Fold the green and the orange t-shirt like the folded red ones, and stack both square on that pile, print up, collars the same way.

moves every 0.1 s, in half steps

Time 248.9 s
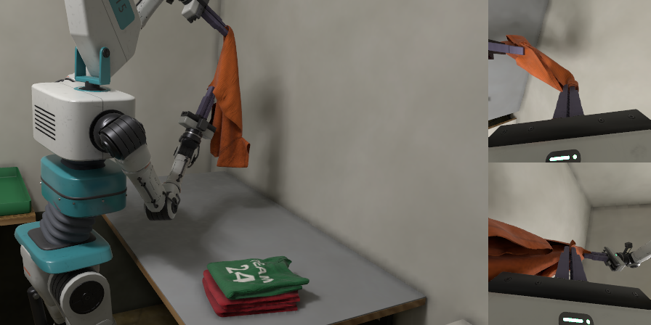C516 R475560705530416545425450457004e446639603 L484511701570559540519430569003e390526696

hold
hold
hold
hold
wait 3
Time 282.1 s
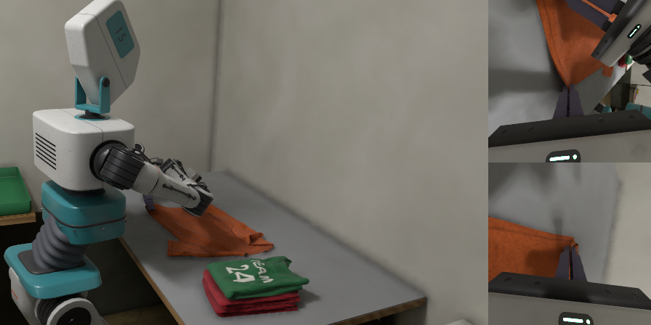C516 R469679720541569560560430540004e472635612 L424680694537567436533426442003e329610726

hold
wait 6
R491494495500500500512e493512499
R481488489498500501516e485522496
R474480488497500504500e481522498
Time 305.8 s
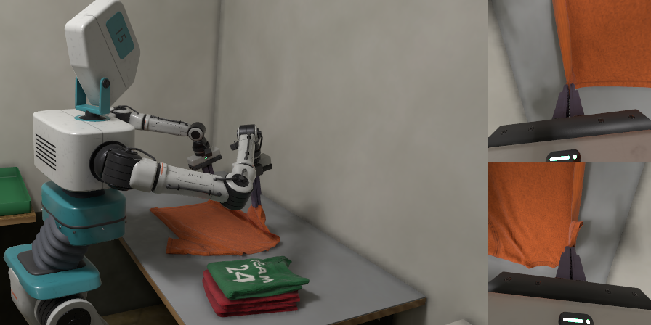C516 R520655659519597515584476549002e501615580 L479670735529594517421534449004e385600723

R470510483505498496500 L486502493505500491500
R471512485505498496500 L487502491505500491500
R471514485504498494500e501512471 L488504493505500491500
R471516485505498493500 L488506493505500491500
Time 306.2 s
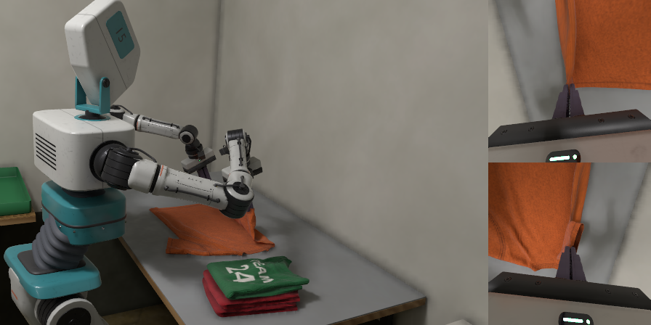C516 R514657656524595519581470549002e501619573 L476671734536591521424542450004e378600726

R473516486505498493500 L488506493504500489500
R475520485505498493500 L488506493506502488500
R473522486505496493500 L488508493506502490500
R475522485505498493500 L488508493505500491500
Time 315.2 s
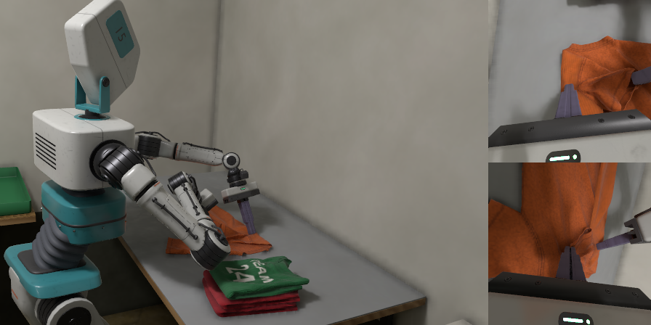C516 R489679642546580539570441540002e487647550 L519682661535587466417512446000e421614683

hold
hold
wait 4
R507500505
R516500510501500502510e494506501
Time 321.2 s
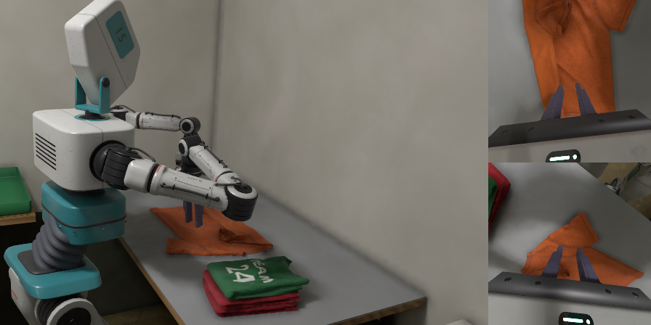C516 R469662626506599513420497560035e504614556 L465663696515598489416507447031e383600724

R482506491493466499500 L448506516503500507500
R482506491494468501500 L447506514505500506500
R482506491494468501500 L446508512505500506500
R480508492494468501500 L448506512503500507500
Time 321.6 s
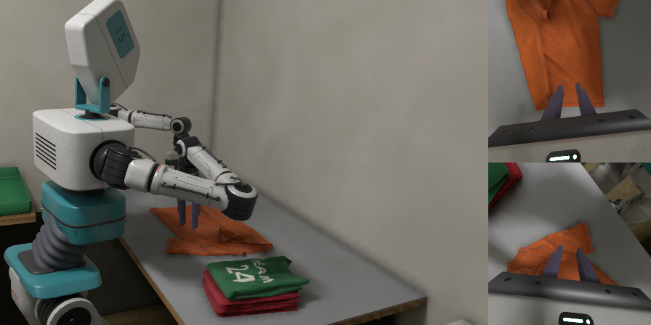C516 R465663624503599510408499539035e504614557 L453664699511599493415506447031e375599727

R480508492494470501500 L449506513503500507504
R481508489494470501500 L449508513503500507500
R481508489494470501503 L451508513505500506505
R482508491494472501500 L450510511505500506500
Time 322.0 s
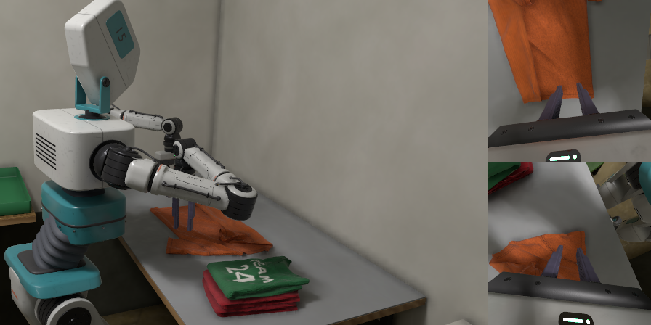C516 R461665622501600505401500517035e503615559 L442666702507600496415504447036e368599729

R483508493494472501500 L450510511503502507500
R483510493496474500500e501496511 L452510510503500507500
R485510492496474500500e501490511 L453510509503500505500
R485508492496476500500e503488510 L455508508503500505500
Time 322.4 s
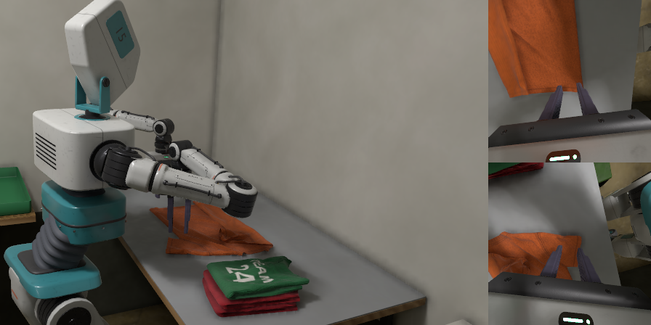C516 R458667620500600502400500496038e504614562 L432668704502600498415501447036e360599730

R484508494496478500500e502494513 L460508508503500505503
R491506495e499502507 L476506505
R497502499498496501500 L492502502501500502500
hold
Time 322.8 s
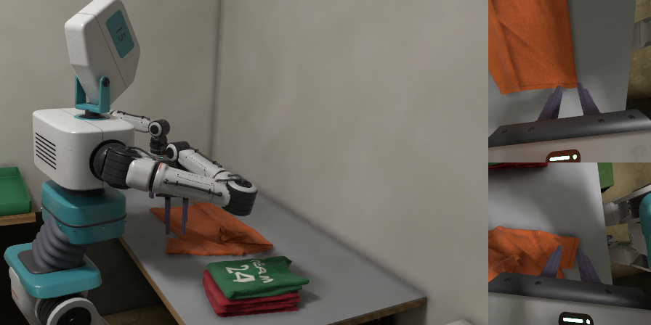C516 R456668620500600500401500488038e503614563 L427669705500600500415500447039e356599730

hold
hold
hold
R501510502 L500508500
R500520504 L498518501500500500496
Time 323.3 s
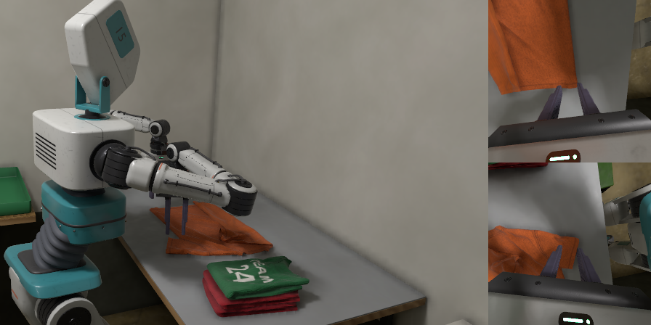C516 R456669620500600500401500488038e503614563 L427670705500600500415500447039e357599730

R498526505 L497524499
R499528507502502499500 L497526499500500500494
R499528507 L498526501
R497530508 L498528501
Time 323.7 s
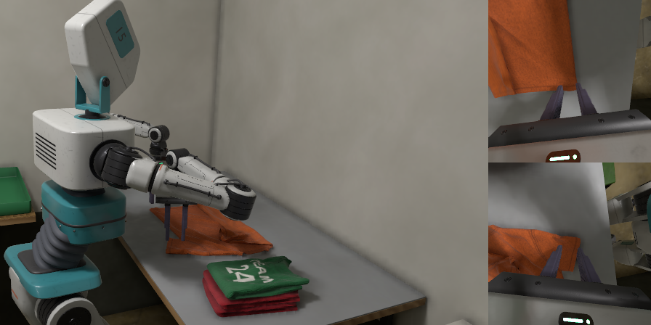C516 R456675621500600500401500489038e503617564 L427675704500600500415500447033e356602730

R497530508500502500500 L498528501
R499528507 L497526499500500500497
R499526507 L497524499e500502500
R499522507 L498520501
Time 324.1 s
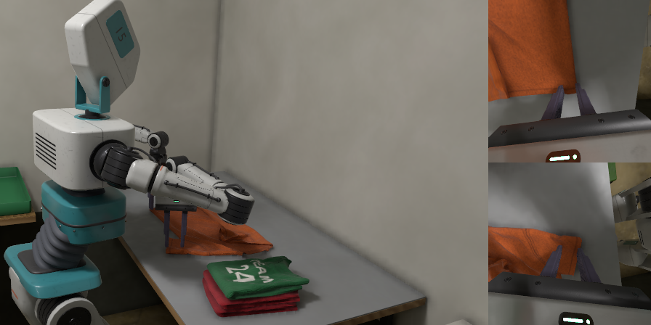C516 R455681623500600500400500490038e502621564 L426681704500600500415500447030e356604730

R499514503
R500504500500500500497
L500500500
hold
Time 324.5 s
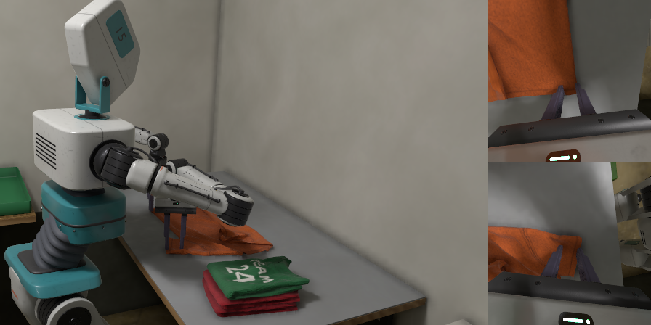C516 R455683623500600500400500490035e501622565 L426682705500600500415500447030e356604730

hold
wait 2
R500502500 L500502500
R500504500 L500504500
hold
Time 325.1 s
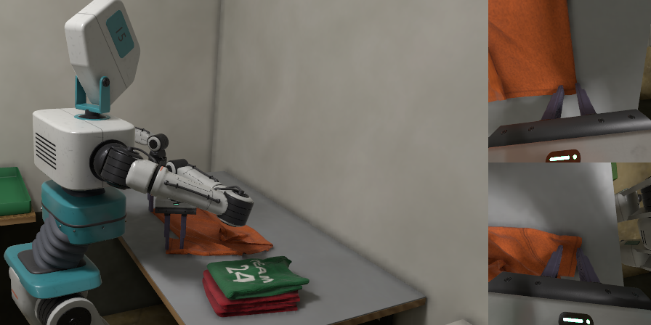C516 R455683623500600500400500490035e501622564 L426683705500600500415500447030e356604730

hold
R500502500 L500502500
L500504500
R500502500
R500502500
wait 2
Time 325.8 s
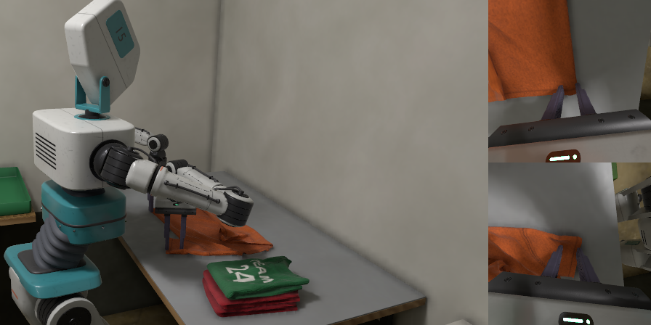C516 R455683623500600500400500490035e501622564 L426683705500600500415500447030e356604730

R500502500500500500495 L500502500500500500495
R503504501 L503504501
R505504502500500500490 L504504503500500500490
R507502501 L504504503
R509504500500500500490 L505504502500500500495
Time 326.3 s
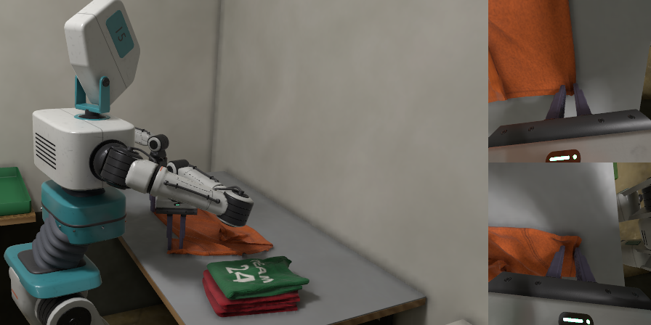C516 R456683624500600500400500490025e501622564 L427683705500600500415500447015e357604730

R507504501500500500493 L505506502
R507504501500502500490 L504506503500500500495
R507504501500500500494 L504504503
R507504501500500500493 L504506503500500500497
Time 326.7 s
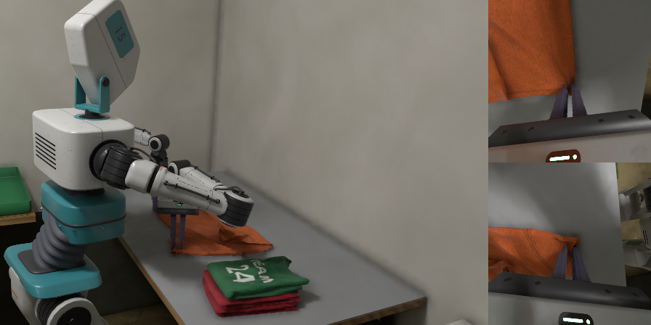C516 R457683624500600500400500490007e501622563 L428683705501600500415501447005e357604730

R507502501 L504506505
R507502501500500500495 L504506505498500501495
R507504501 L504504505
R506504499 L504504503
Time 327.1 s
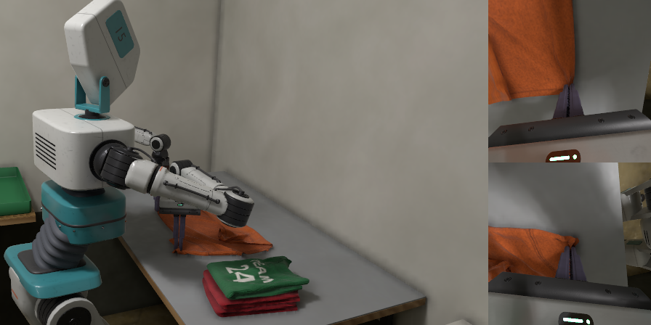C516 R458683624500600501400500490003e502621562 L429683706500600500415500447003e358604730

hold
hold
L500506500
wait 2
R504490503499496498500 L500502500
R506478504499494498500 L501496502
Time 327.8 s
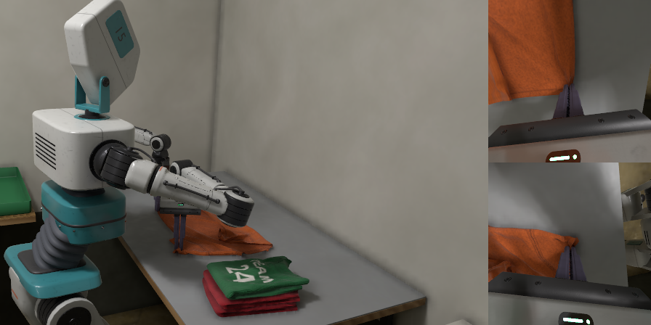C516 R459682624500600501401500489003e502621562 L429683706500600500415500447003e358604730

R507472505500492500500 L501492502
R508468507498490501500 L501490502
R511466510498490501500 L503488501
R514468511500490500500 L503488501501500502500
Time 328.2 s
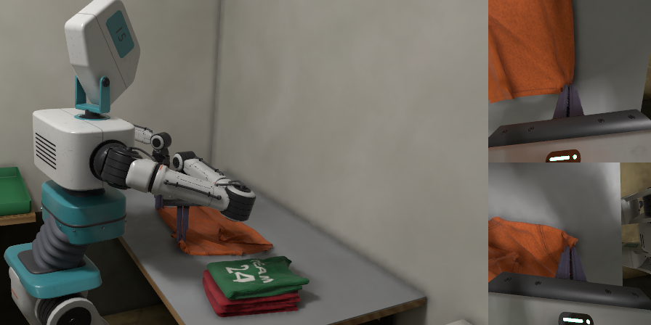C516 R461676625500600500402500483003e503617564 L429681706500600500415500447003e358604730

R514470511500488500500 L504488503
R516472510499488498500 L504490503
R518476514500488500500 L504490503
R518478514499486503500 L504492503499500503500
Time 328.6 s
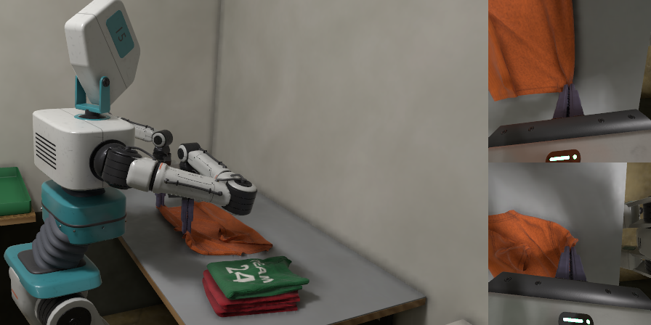C516 R464669628500600500403500474003e503614565 L430679707500600500415500448003e359603730

R520480515497486504500 L505492502498500505500
R523482516497486504500 L506492504496500506500
R525482515498486505500 L507492505496500506500
R526482517500484504500 L506494504496500506500
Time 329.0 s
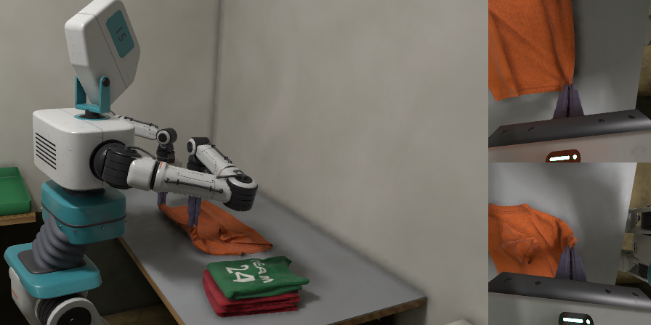C516 R469665631497600498407496464003e504611566 L431677708495600497415495448003e362602730

R527486518500484504500 L509496505498500505500
R527488518497486504500 L510496506498500505500
R528490518497488504500 L510496506496500506500
R528492518499488503500 L509496505496500506500
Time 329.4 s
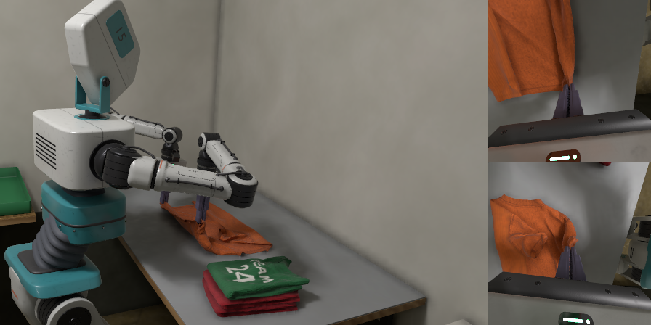C516 R475662635494600496411492454003e504610569 L433676709491599495415490448003e366602729

R528494518499488503500 L509498505498500505500
R523496516499490503500 L509498505497500504500
R513498509499494503500
L501500502
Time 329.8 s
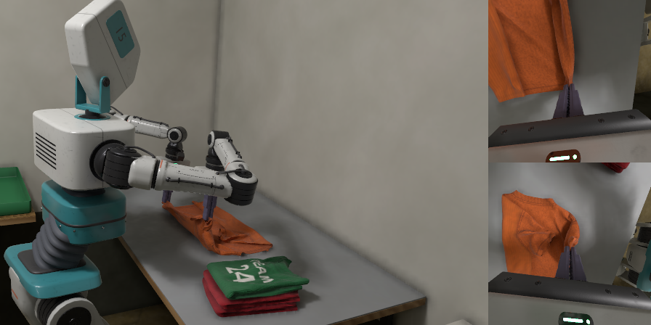C516 R480661638491599494415490448003e504609571 L435676710488599493416486448003e369602728

hold
hold
R500502500
hold
R500500500 L500498500
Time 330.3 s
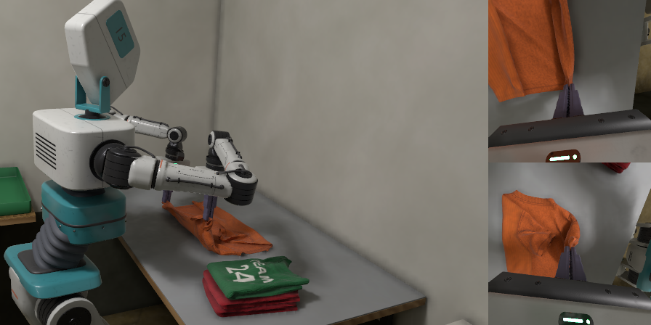C516 R480661638492599494415490448003e504609571 L434676710488599493416486448003e369602728

R506492504499496503500e502484504 L503492501499500503500
R513484509497494504500e503474505 L504484503498500505500
R519480511497494504500e501474511 L506480504498500505500
R520482510496492502500e500476513 L506480504498500505500
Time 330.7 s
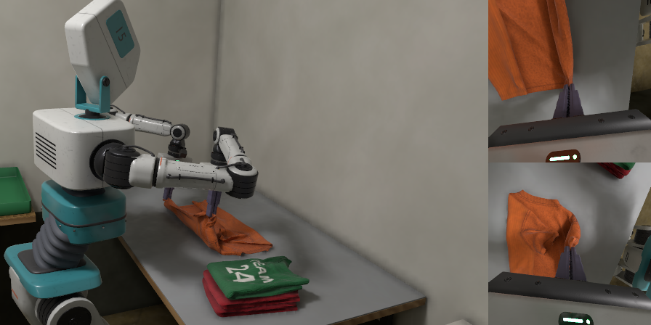C516 R483658640489599492418487445003e504605572 L435672711485599492416483448003e371601728

R522486514496492502500e499476516 L506484504496500506500
R523490516497492504500e498472519 L507488505496498506500
R525494515497490504500e497482517 L510494506496498506500
R525500515495490504500e495494522 L512500507497500508500
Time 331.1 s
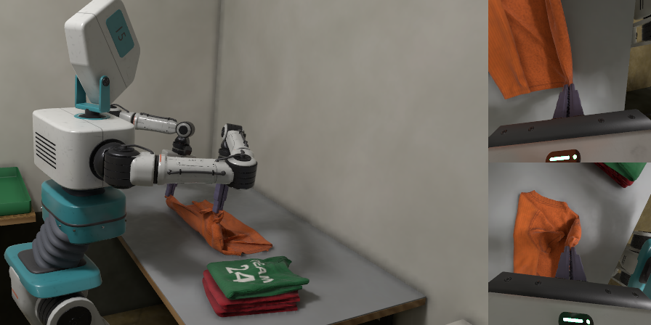C516 R488656643487599488422483440003e503600576 L437670712480597489417478448003e375600727

R527504518496490506500e494498525 L511502510495500509500
R529506519496488506500 L513502509495498509500
R528508518495488504500 L515502508495498509500
R528510518495490504500 L515506508496498511500
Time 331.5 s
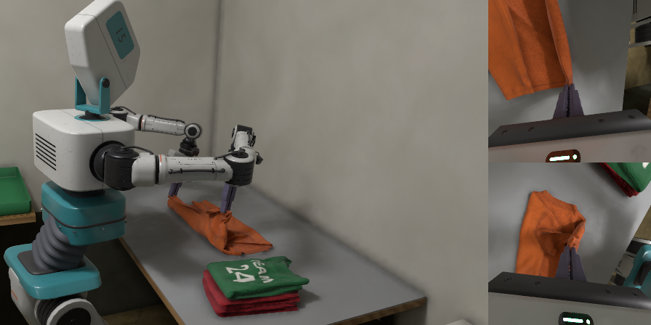C516 R494658647484597484428477435003e502600583 L440671714474595485420470449003e382601724

R528512518495490504500 L515506508496500511500
R526514517495488504500 L515506508495500509500
R523516516495490504500 L513506509495500509500
R522516514496490506500 L511508508496500506500
